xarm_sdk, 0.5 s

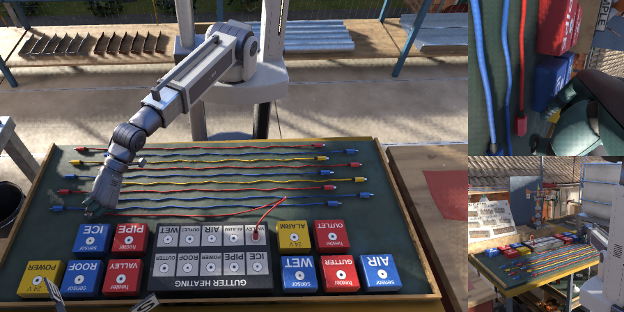R 641 -428 55, 16 -78 -61, 97 24 -5, 7, tips 15 27 122, 16 64 122, 6 36 87, -9 31 78, -18 32 70. Base. Camera 1138 -62 849, -64 4 -77, 7 100 0
arm.set_servo_cartesian([641.3, -427.6, 54.8, -175.6, 52.5, 107.3])
arm.set_gripper_position(67)
arm.move_thumb(15.2, 27.5, 122.1)
arm.move_index(15.9, 63.6, 122.4)
arm.move_middle(6.0, 36.1, 86.6)
arm.move_ring(-8.7, 31.4, 78.4)
arm.move_little(-17.8, 32.2, 69.9)
base.move(0.0, 0.0, 0.0)

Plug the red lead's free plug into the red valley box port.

arm.set_gripper_position(43)
arm.move_thumb(15.4, 27.5, 122.1)
arm.move_index(16.9, 57.9, 121.3)
arm.move_middle(6.0, 35.8, 86.3)
arm.move_ring(-8.7, 31.2, 77.6)
arm.move_little(-17.6, 32.5, 70.8)
